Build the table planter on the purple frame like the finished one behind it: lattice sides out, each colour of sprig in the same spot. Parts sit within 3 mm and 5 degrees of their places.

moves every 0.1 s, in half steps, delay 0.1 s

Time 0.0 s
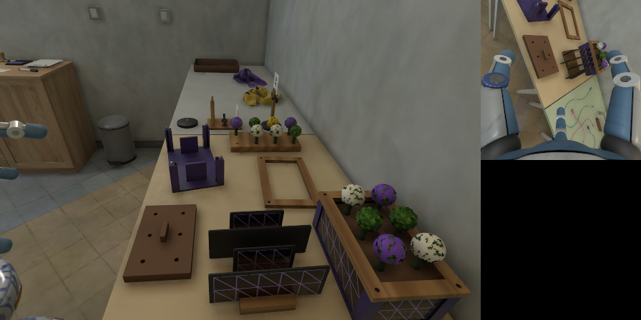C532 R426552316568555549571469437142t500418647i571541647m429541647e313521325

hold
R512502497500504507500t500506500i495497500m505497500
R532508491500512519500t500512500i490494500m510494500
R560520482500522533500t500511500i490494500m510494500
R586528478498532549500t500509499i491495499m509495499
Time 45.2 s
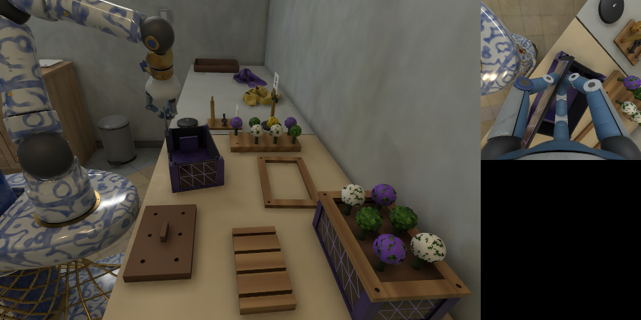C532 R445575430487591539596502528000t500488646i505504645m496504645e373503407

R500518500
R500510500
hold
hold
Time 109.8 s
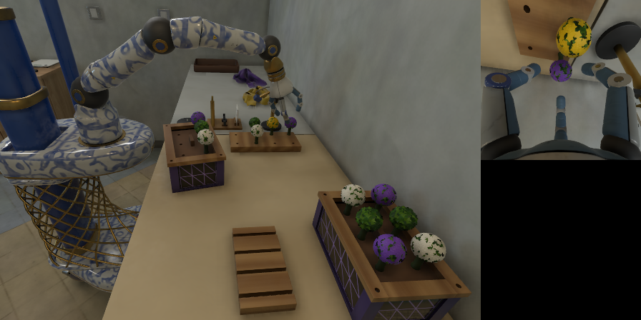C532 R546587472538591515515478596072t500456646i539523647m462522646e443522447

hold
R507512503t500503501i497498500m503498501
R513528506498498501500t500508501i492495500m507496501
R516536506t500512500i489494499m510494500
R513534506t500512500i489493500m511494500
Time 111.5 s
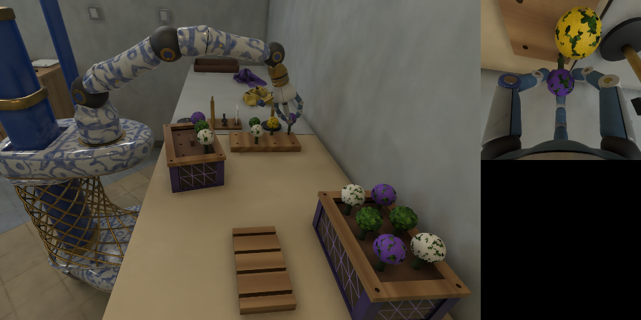C532 R550587473537592514515479597039t500472646i524514645m476514646e446525450

R438422452500508500500i495497498
R417440435500510500500m505497498
R408460428500512500500
R403468424501512502500
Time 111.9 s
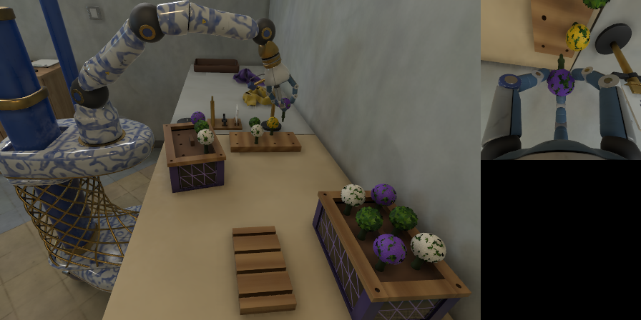C532 R536573463539591512520479596039t500472646i524514645m477514645e428507442

R402470423501512502500
R404472422499512503500
R402472423499512503500
R402470423501514502500
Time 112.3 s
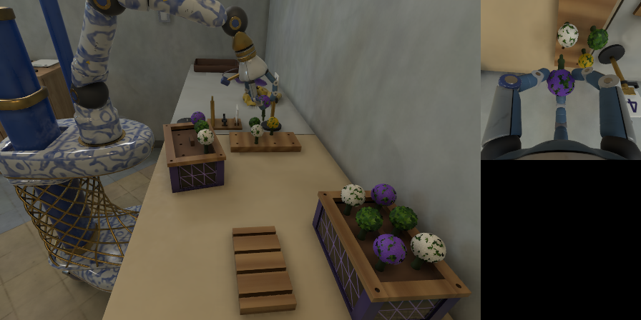C532 R515566447540591508529479593039t500472646i524514645m477514645e407494440

R402470423501514502500
R402470423499512503500
R403470424499512503500
R403470424499512503500
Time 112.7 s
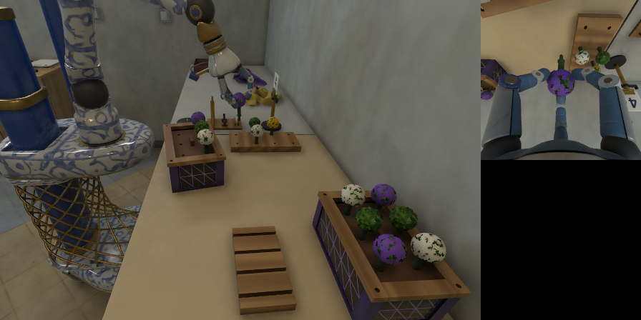C532 R494560430541591504538479590039t500472646i524514645m477514645e389486448

R403472424501512502500
R405478423501512502500
R408486424499512503500
R419512434499512503500
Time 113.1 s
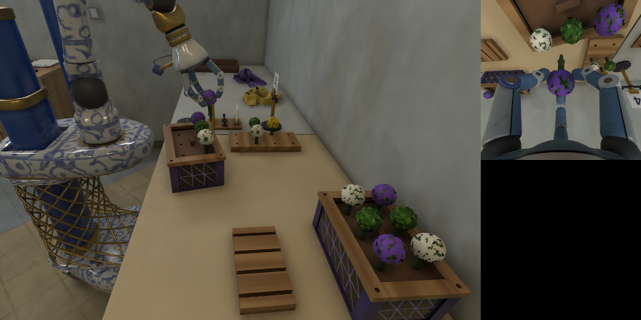C532 R476555416541591501545479587039t500472646i524514645m477513645e381485457

R431538445501510502500
R452560462
R470568476498504501500
R486560490
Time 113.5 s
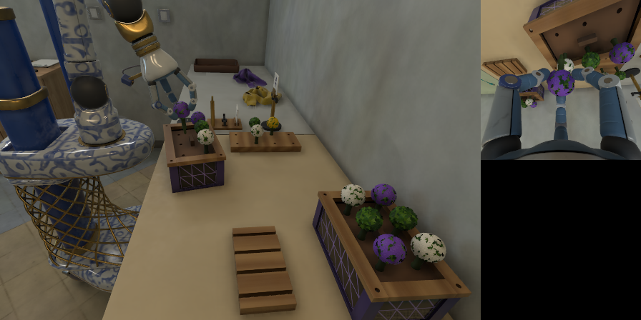C532 R462562405541591499550478584039t500472646i524514645m477513645e379484460

R495542496
R499522498
R500510500t500504499i496496499m504497499
hold
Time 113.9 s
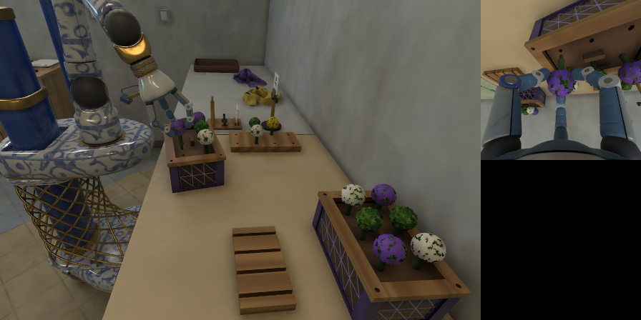C532 R460572403540591498552479583038t500472646i524514645m477513645e380484457

hold
hold
hold
hold
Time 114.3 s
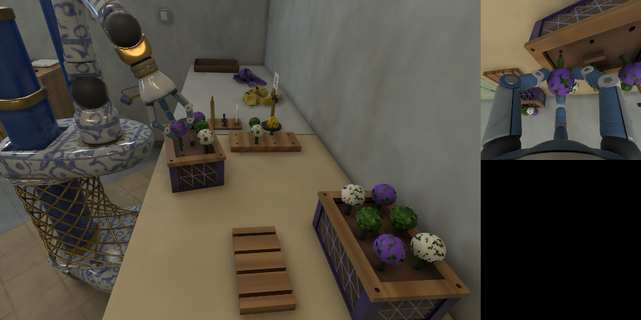C532 R460572403540592498552479583039t500472646i525513646m476513646e380484457

R500502500
R497506499i494497498
R497510499
R499510498
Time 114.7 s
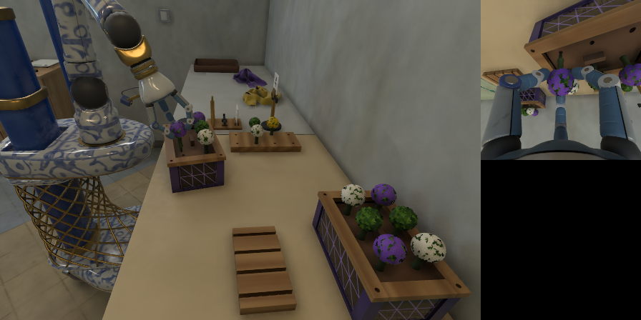C532 R460573403540591498552479583039t500472646i525513646m476513646e380485457

R502510499
R504510500
R507508500
R508508502i493498498
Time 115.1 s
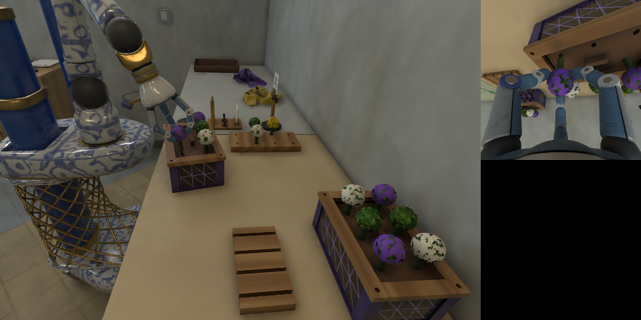C532 R460575403540592498552479583039t500472646i525513646m476513646e380485455

R506508501
R500508500
R499510498
R500510500
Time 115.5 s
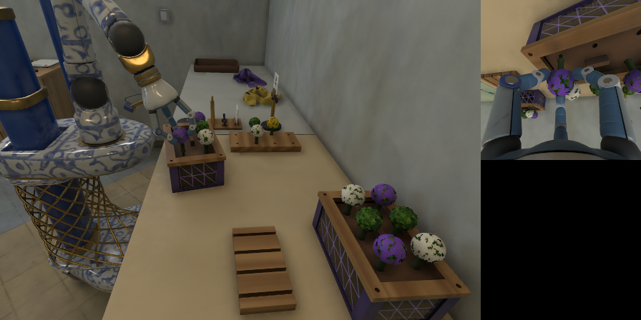C532 R461577403540592498552479583039t500472646i524514646m476513646e381485454

R503510501
R503510501
R503512501
hold
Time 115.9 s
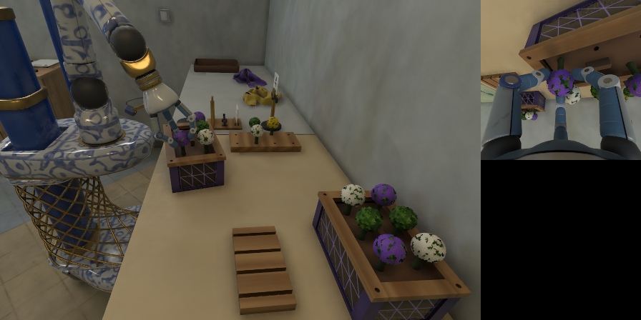C532 R461580403540592498552479583039t500472646i524514646m476513646e382485452

hold
Rt500503499i495497498m505498498
Rt500501499i498499499m502499499
R500498500t500499500i500501500m499500500
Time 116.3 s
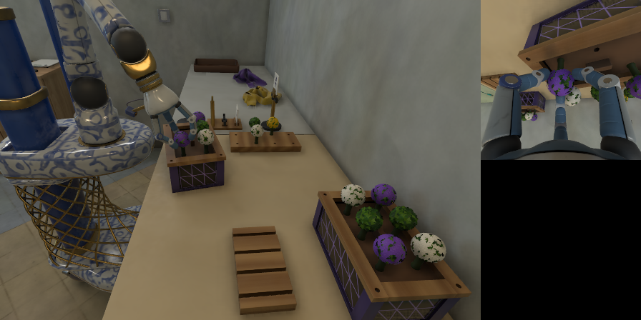C532 R461580403540592498552479583039t500472646i524514646m476513646e382485452

Rt500499500i501501500m499501500
R497492499t500498500i502501500m499501500
R493482500t500498500i502501500m498501500
R486466500t500496500i504502500m496502500
R481450503t500490500i509505500m491505500
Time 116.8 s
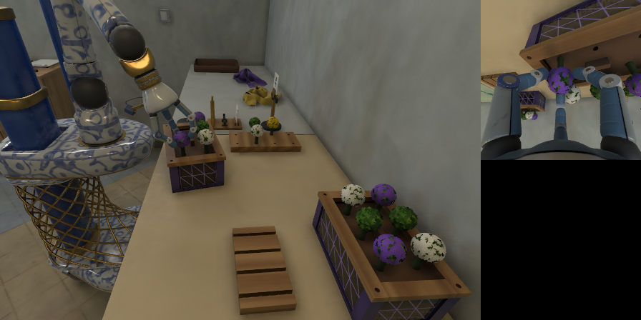C532 R461578403540592498552479583044t500470646i526515646m474514646e381485454

R487432520t500487500i512507500m489507500e487498554
R500424540501498502500e490500561
R532450568501496502500
R560486590500494500500t500498501i502501501
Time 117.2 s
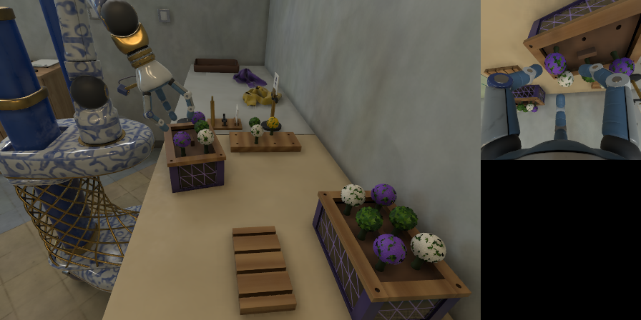C532 R458565407540592498551480583068t500458646i536521646m464520646e378484465

R576506599500492500500
R576512599502492499500
R578514597502494499500m499501501
R578514597502494499500
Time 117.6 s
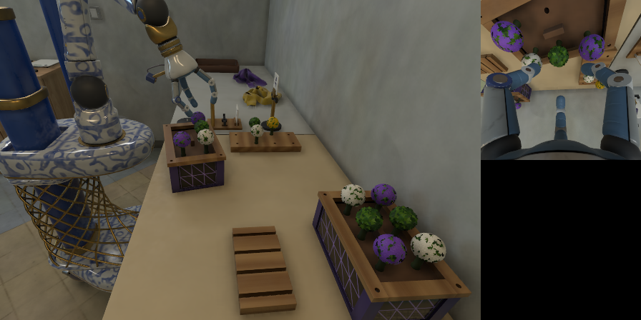C532 R475565430539592500547480586072t500456647i538522647m462522646e380485464

R579514599502494499500
R579514599502494499500
R578514597501494497500
R578520595501494497500
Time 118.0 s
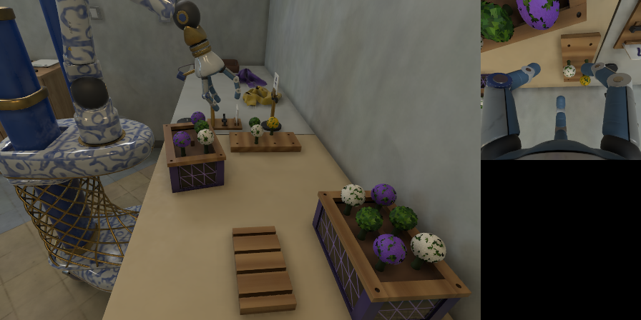C532 R491567451539592501544480588073t500456647i538522647m461522647e391487450

R572532585502494499500
R564548568502496499500
R550560548501496497500
R540566532
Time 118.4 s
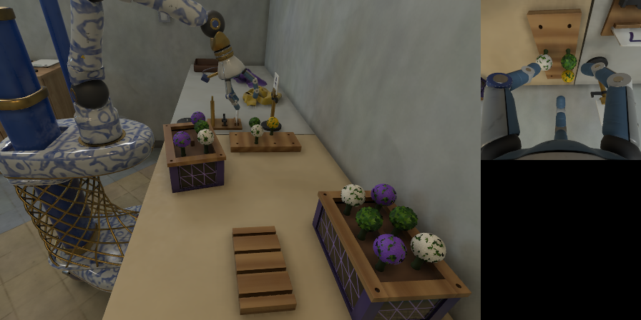C532 R504574466539592503541480589073t500456647i538522647m461522647e405492445

R526558514
R515542505
R504522500
R502510499
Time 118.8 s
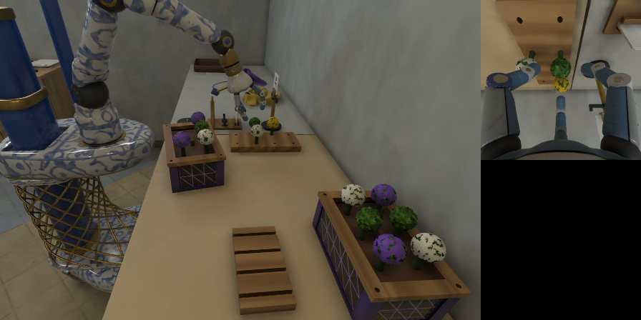C532 R511585471540592504540479589073t500456647i538522647m461522647e415497444

hold
hold
hold
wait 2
R506512501t500506500i495497500m505497500
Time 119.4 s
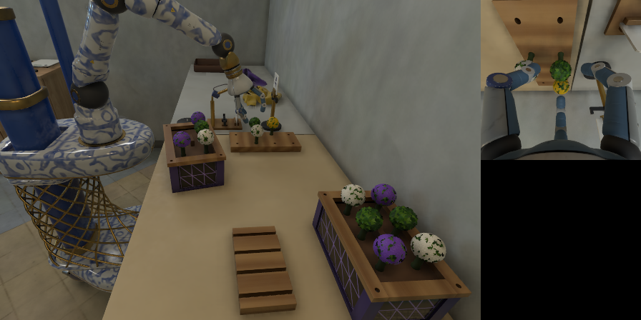C532 R511587471540592504540479589073t500456647i538522647m461522647e415497444

R513526501t500512500i490494500m510494500
R517534501t500513500i489494500m511494500
R516532502t500511500i490494500m511494500
R513526501t500504499i495497499m505497499
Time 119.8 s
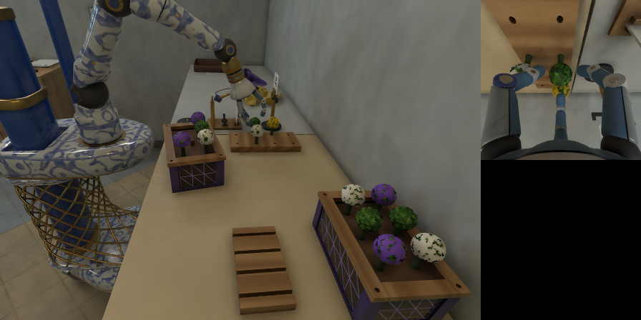C532 R513591471540592504540479589055t500466647i530518647m469518647e419499444

R508518502t500503500
R502510499t500502499i498499499m502499499
Rt500506498i494496498m507496498
R500500500t500509497i490494496m511494496
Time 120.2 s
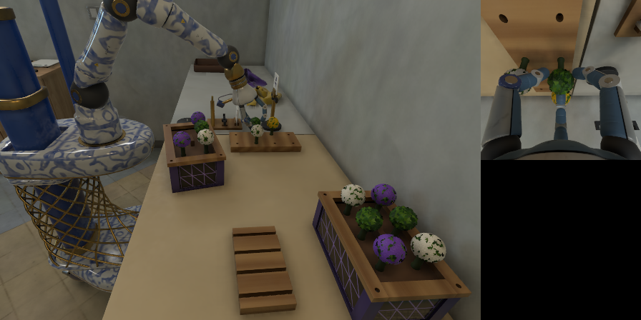C532 R515596471540592504540479589043t500471647i525515646m473515646e422501444

Rt500509497i488493496m513493496
R500498500i489494496m511493496
R500486500t500507498i490495497m510494497
R500470500i491496497m509494497
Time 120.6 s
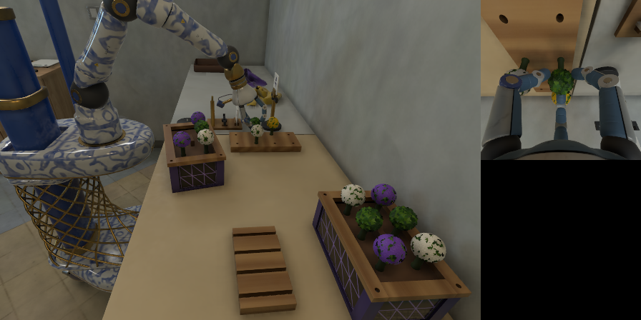C532 R515596471540592504540479589040t500473646i524513646m475515646e422501444

R499446498t500506498m509495497
R494424494
R483404485e455474493
R467398471i492497497e441468493
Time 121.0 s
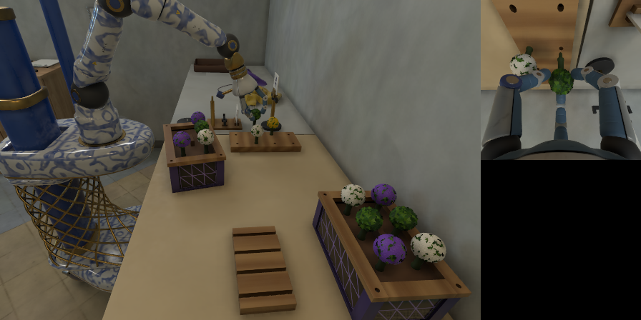C532 R514585471540592504540479589039t500473646i524513646m475514646e418498444

R447408451i492497498m508495497
R429426439
R417446427499502503500
R412462423
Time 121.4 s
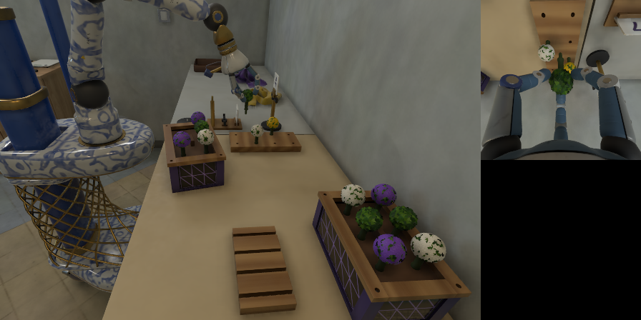C532 R502564460540591503540479589039t500473646i523513646m475514646e395488446

R409472418
R406474418
R406474418501502502500
R410474420
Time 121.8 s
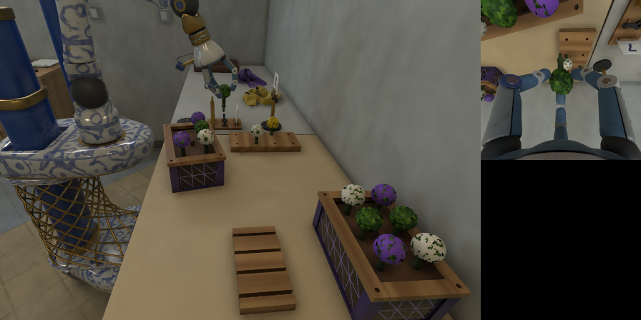C532 R485558445540592503540479589038t500473646i523513646m475514646e382484461

R410480420
R411492422498502501500
R422516431
R436542442
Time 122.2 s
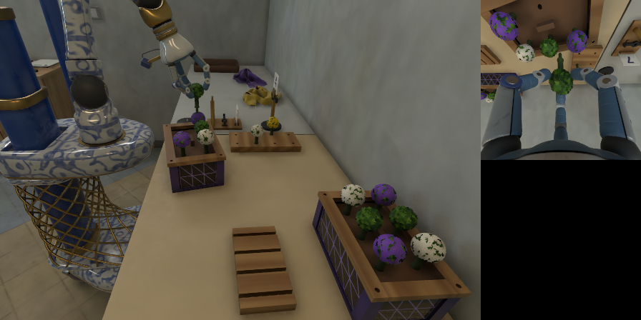C532 R466554428541591503541479589038t500473646i523513646m475514646e376485475

R456562457
R473570477
R486560490e508500487
R495542496
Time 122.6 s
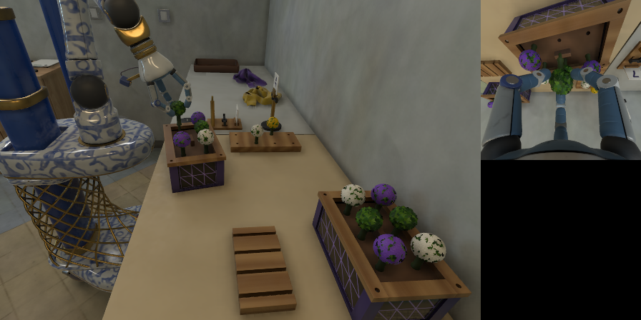C532 R456566419541591503541479589038t500473646i523513646m475514646e375485473

R499522498
R498508501
hold
R500500500
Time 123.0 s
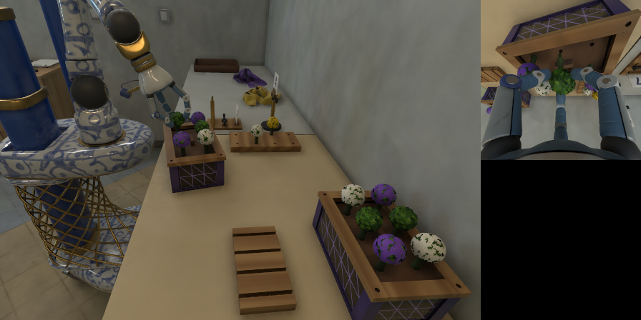C532 R455572419540592502542479589038t500473646i523513646m475514646e376485471

hold
hold
Rt500504499i493498497m509495497
hold
hold
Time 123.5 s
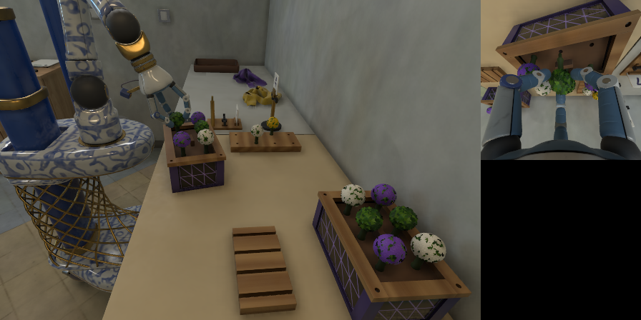C532 R455572419540592502542480589038t500473646i523513646m475514646e376485471

R500502500
R501506502
R501510502
R501510502
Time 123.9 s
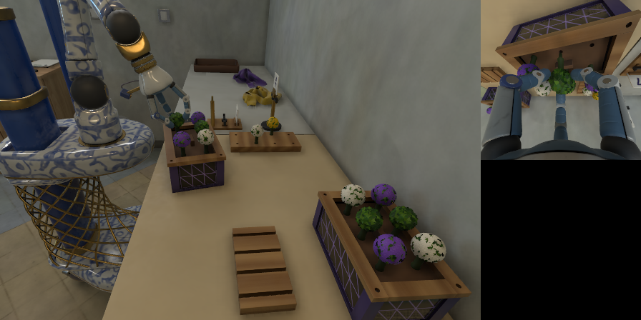C532 R455573419540592502542480589038t500473646i522514645m476513646e376485471

R506510501
R508508502
R507508500
R504508500
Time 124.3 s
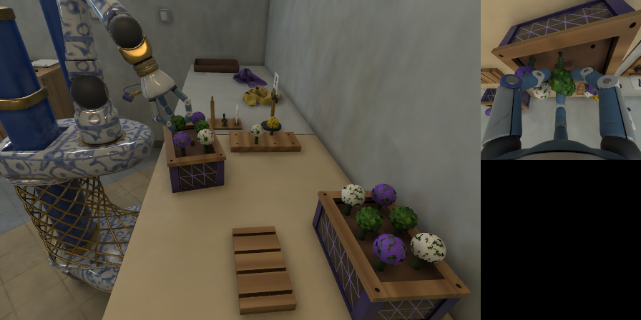C532 R456575419540592502542480589038t500473646i522514646m476513646e377485469

R500510500
R500510500i494497498m508496497
R500510500
R501510497
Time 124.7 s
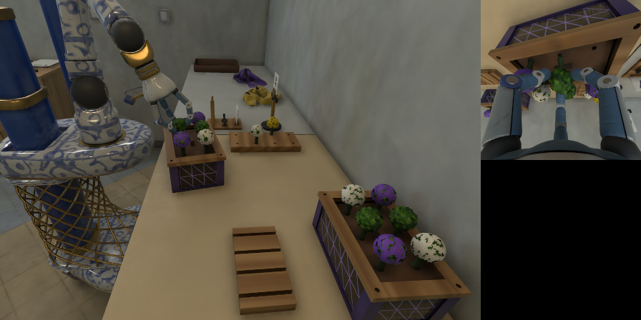C532 R457577419540592502542480589038t500473646i522514646m476513646e377485467

R501510497
R502510499
R502508499
hold
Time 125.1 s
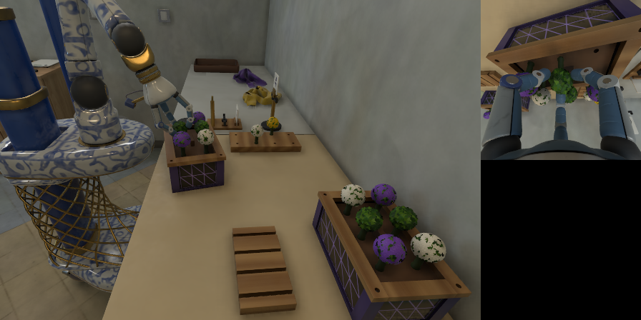C532 R457579419540592502542480589038t500473646i522513646m476513646e378485466

Ri495496498
hold
Rm506497498
R500498500t500502499i498499499m502499499
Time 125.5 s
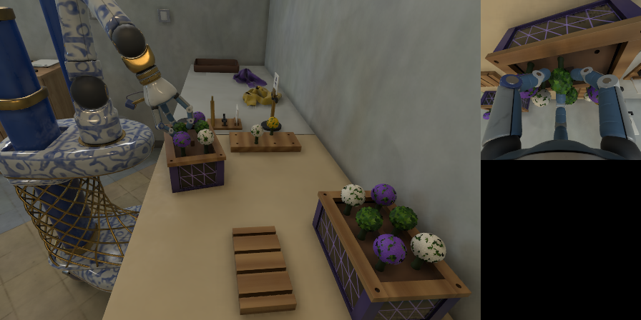C532 R457580419540592502542480589038t500473646i523513646m476513646e378485466

Rt500499500i500501500m499500500
R498498501i501501500m499501500
Rt500498500i501501500m498501500
R497494499t500498500i502501500m498501500
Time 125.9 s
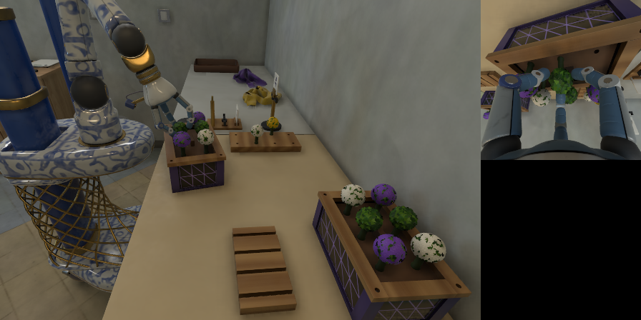C532 R457579419540592502542480589041t500471646i524514646m475514646e378485466

R494486499t500495500i504503500m496502500
R487472499t500490500i509505500m491505500
R481456500t500487500i512507500m489507500
R489436509501506502500
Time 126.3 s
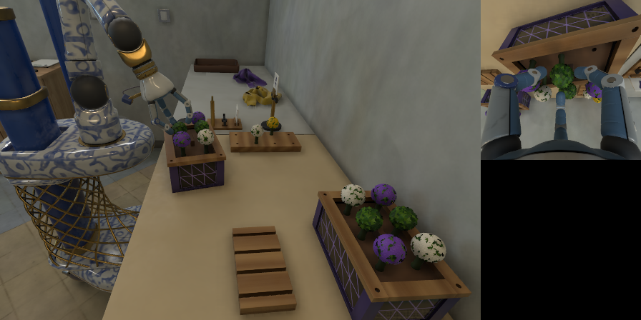C532 R454574419540592502542480589059t500462646i532518646m467518646e376485471

R505422523501514502500t500494500i507504500m494504500e493508555
R539448542502526503500e504506540
R575490561502536506500i502501501e517502511
R597516568500540504500e529498486
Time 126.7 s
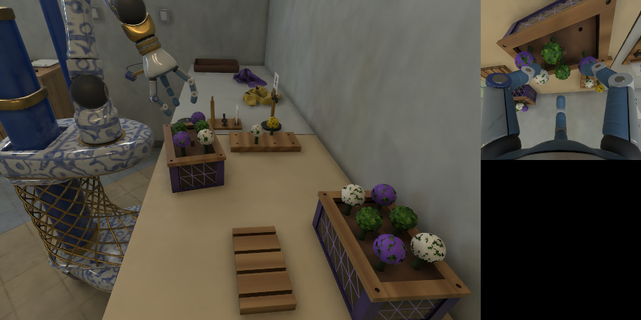C532 R459563425538593497555480581072t500456646i538522646m462522646e375486479

R598522567499540503500e539496468
R581518555500532500500e535494451
R559512540501522497500e527496449
R547508532501516497500e528502477
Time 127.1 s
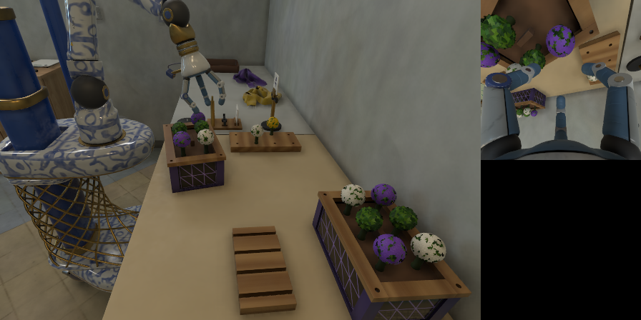C532 R479567438533594486576483563073t500456646i539522647m461522646e383485470

R543506529501516497500e540510529
R547510532501518497500e554522572
R567516547501526497500
R589522559499534498500
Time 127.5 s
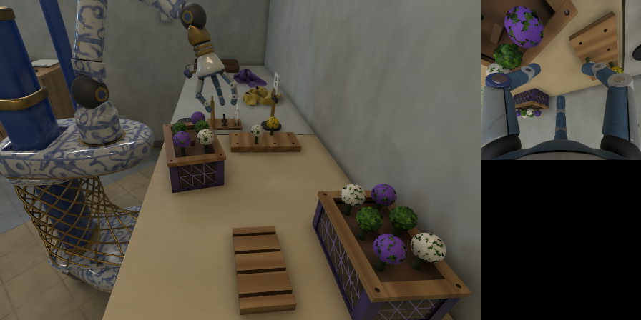C532 R490570446531593481585482550073t500456646i539522647m461522646e396490483

R597530566498538497500
R593536559497536495500
R577550541498526494500
R558560520500516496500
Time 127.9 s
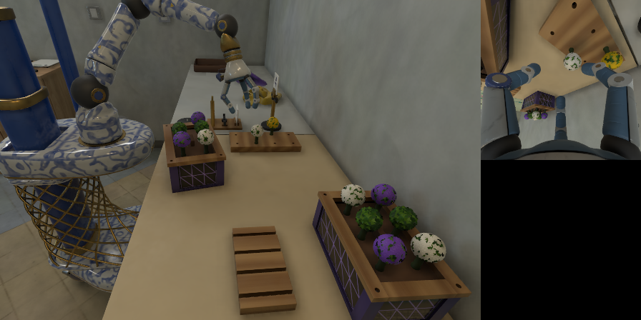C532 R509579457526593472594482527073t500456646i539522647m461522646e416507500

R534550504500508496500
R518534498
R507518496501500497500
hold
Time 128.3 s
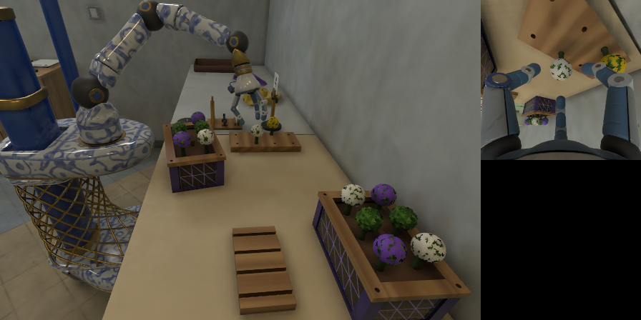C532 R514587457526592471595481524073t500456646i539522647m461522646e422512502

R500500500
R500498500500500500500
hold
hold
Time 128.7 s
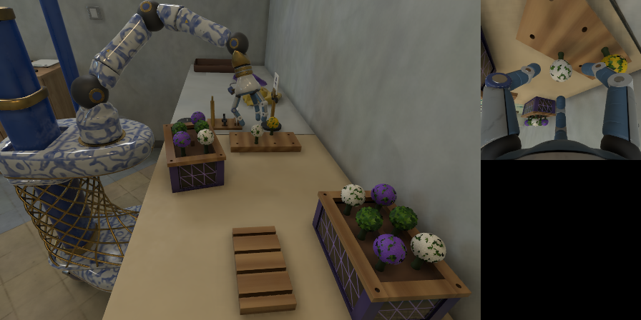C532 R514587457526592471595481523073t500456646i539522647m461522646e422513502

hold
R504514495t500505500i495497500m505497500
R509528492t500511500i490494500m509495500
R511534488t500512500i489494499m510494500
R510532489t500512500i489494499m510494500
